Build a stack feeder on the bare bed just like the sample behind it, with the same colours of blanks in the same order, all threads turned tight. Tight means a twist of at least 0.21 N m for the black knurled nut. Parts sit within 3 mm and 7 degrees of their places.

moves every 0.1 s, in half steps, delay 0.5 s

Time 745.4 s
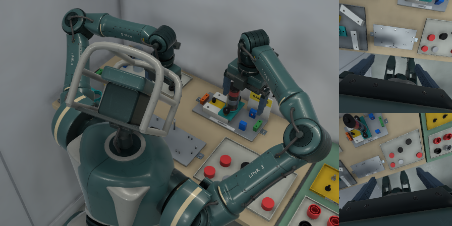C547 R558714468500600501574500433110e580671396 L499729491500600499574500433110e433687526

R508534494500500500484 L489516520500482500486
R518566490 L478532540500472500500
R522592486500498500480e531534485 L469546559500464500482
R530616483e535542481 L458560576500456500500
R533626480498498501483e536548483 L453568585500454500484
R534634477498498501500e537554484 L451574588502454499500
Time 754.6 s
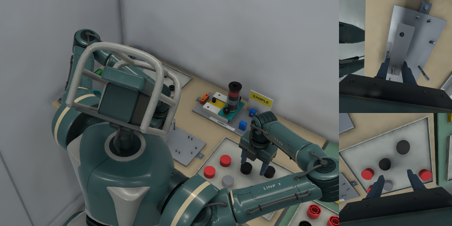C547 R574779457500600500576500435062e596698390 L496788496500600500558500581032e435711533

hold
hold
L500502500500500500510
hold
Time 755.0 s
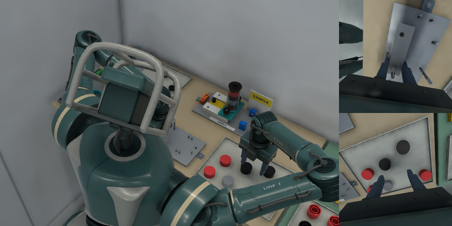C547 R574779457500600500576500435062e596698390 L496790496500600500558500581032e435713533

hold
hold
L500498500
L500486500
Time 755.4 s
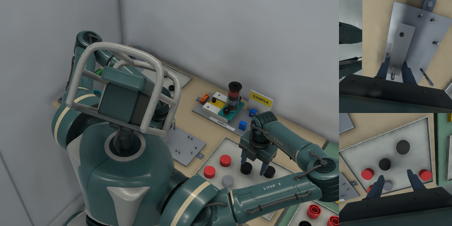C547 R574779457500600500576500435062e596698390 L496791496499600500558500581032e436713534

L500470500
L496460502499498498500
L490456507500494500503e474474496
L467460519500480500500
L441466536500464500506
